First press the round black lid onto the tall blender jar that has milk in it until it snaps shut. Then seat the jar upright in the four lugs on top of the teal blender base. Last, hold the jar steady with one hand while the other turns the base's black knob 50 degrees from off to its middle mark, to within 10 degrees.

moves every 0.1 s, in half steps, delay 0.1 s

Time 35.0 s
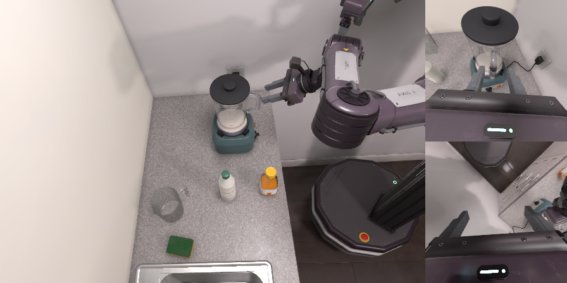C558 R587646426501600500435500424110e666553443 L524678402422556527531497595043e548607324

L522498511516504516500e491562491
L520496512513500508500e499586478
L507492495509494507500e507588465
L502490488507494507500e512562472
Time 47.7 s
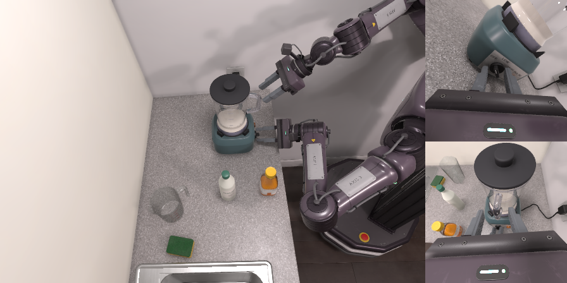C558 R522678402425566492489500599047e637635450 L520736401407530522500441581031e553695309

R494514499
R481530496
R479530497
R486520500
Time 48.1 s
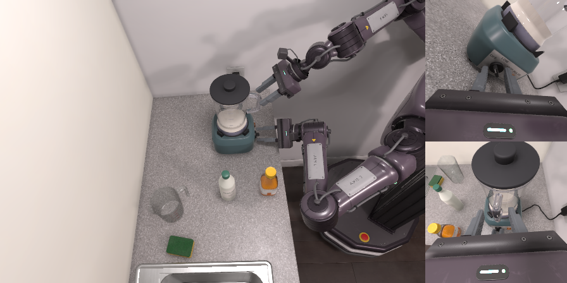C558 R519683402425566492489500599047e634639450 L520735401407530522500441581031e553695309

R496506499
R502500500
hold
R502498502500500500460
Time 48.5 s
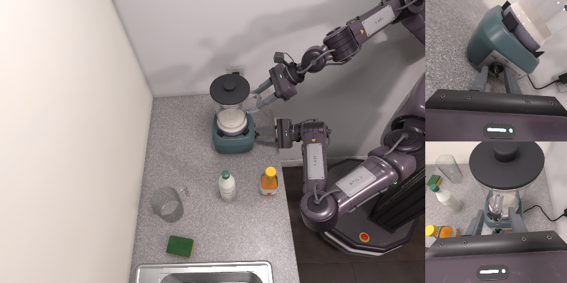C558 R518684401425566492489500599047e632641449 L520735401407530522500441581031e553695309

R502498502500500500460
R504500499500500502460
R504500499500500502460
R504498501500500500470
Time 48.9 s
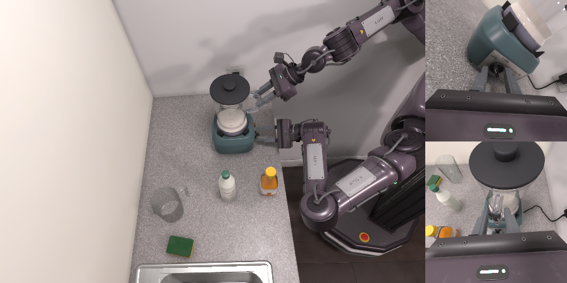C558 R518685401425565492489500599023e632641449 L520736401407530522500441581031e553695309

hold
hold
hold
hold
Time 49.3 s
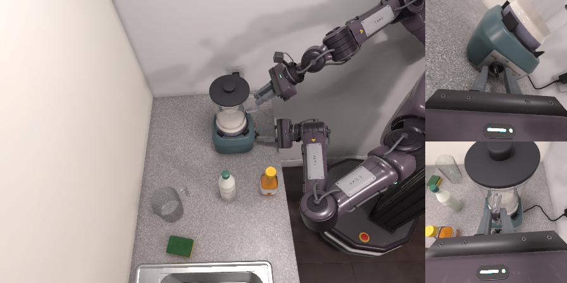C558 R517685402425566492489501599017e632641450 L520736401407530522500441581031e553695309

hold
R504498499502498500508
hold
hold
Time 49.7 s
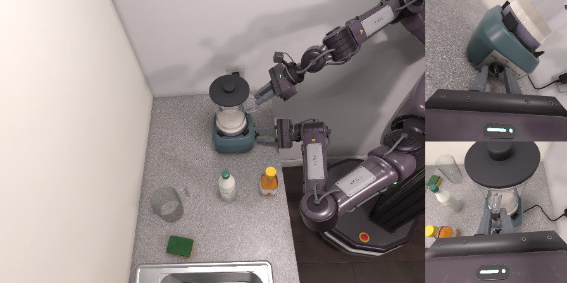C558 R517685402425566492489500599017e632641450 L520735401407530522500441581031e553695309

hold
hold
hold
hold
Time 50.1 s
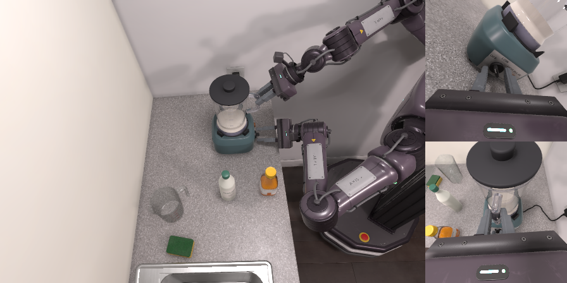C558 R518685402425566492489500599017e632641450 L520735401407530522500441581031e553695309

L502498502500500500469
hold
hold
hold
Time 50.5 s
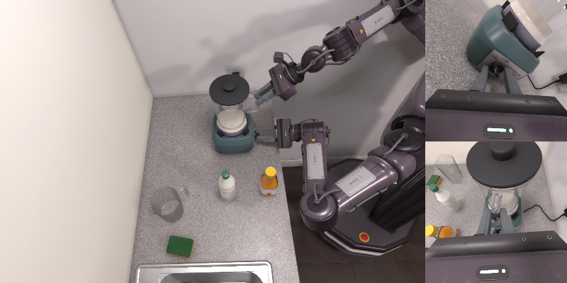C558 R518685402425566492489500599017e632641449 L520736401407530522499441581030e553695309

hold
hold
hold
hold
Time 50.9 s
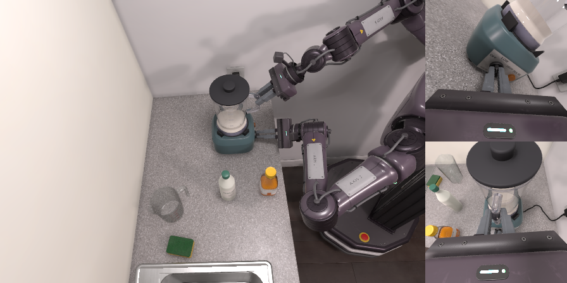C558 R518685402425566492489500599017e632641449 L520736401407530522500441581006e553695309

L502498500494500501500
L502498500486500500500
L502498500476500501500
L502498500470500500500
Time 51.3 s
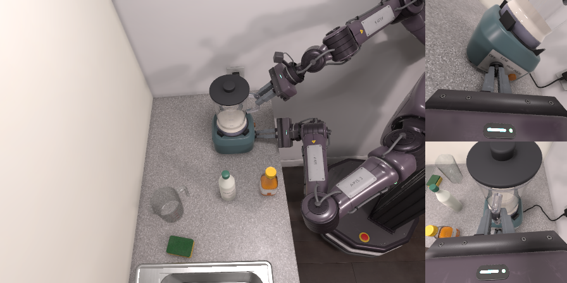C558 R518685402425566492489500599017e632641449 L520736401407531520500445584006e554696308

L502498500468500500500
L502498500468500500500
L502498500468500500500
L502498500468500500500
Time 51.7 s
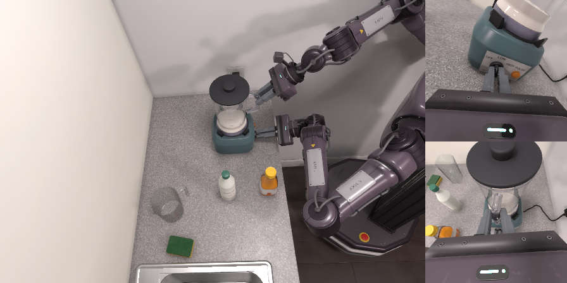C558 R518685402425566491489500599017e632641450 L520736401407536511500470595006e556703307

L502498500468500500500
L502498500468500500500
L502498500474500501500
L502498500482500500500
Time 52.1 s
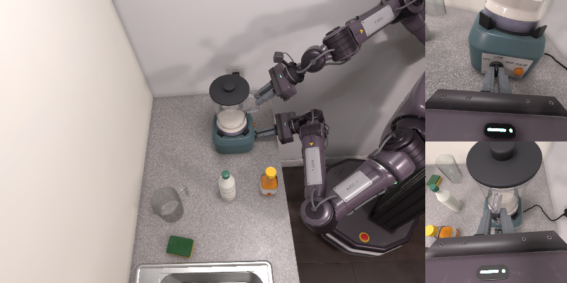C558 R518685402425566491489500599017e632641450 L520736401407537502500494600006e556710311

hold
L502498500498500500500
hold
hold
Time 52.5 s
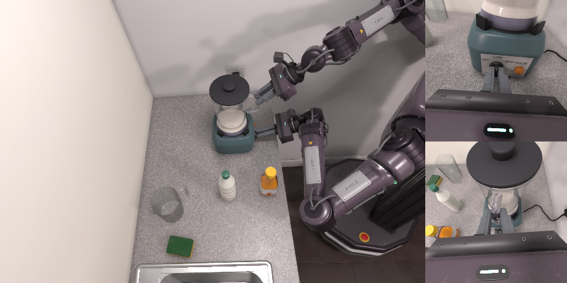C558 R518685402425566492489500599017e632641449 L520736401407537500500500600006e556712312

hold
hold
R502498498500500502529 L502498500500500500523
hold
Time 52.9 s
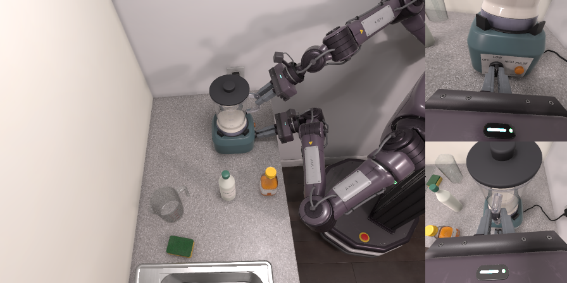C558 R518685402425566492489500599017e632641449 L520736401407537500500500600006e556712312

hold
hold
hold
R504498501
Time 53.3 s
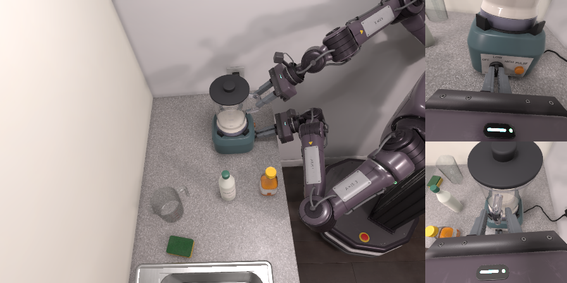C558 R517685401425565491489501599042e632641449 L520736401407537500500500600006e556712312

hold
hold
hold
hold
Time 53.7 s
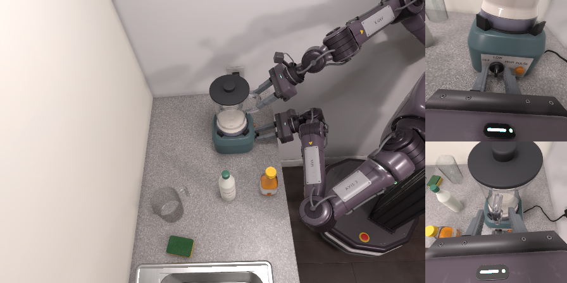C558 R517685401425566492489500599046e632641449 L520736400407538500500500600029e556712312

hold
R506492501 L508498501
R510482501 L518498500
R516462502 L532498500
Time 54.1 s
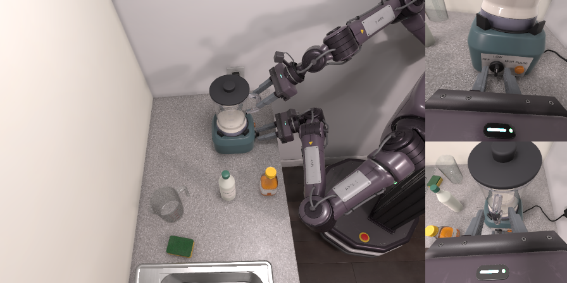C558 R518684402425566492489500599046e632641450 L521736401407538500500500600029e556712312

R520442501 L544498500
R524434501 L542498501
R525434503 L530498500
R521448503 L516498500
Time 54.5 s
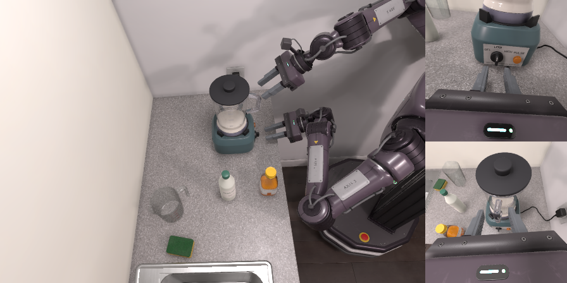C558 R522672402425565492489500599046e636636449 L529736401407538500500500600029e556714314

R514466502
R508482501
R504492499
hold
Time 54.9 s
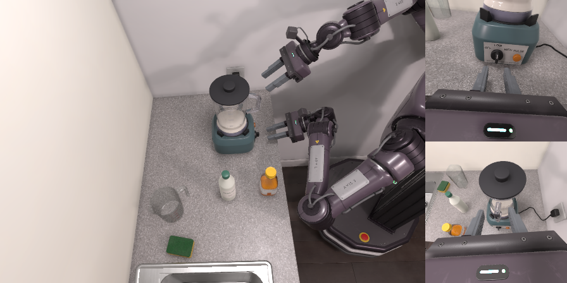C558 R524665402425566492489500599046e638633448 L530736401407538500500500600029e556715315

hold
hold
hold
hold
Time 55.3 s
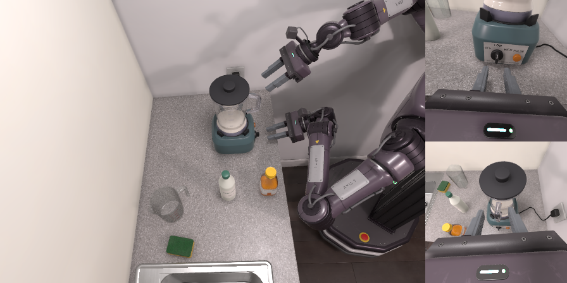C558 R524665402425566492489500599046e638633448 L530736401407538500500500600029e556715315

L502500502
hold
hold
hold
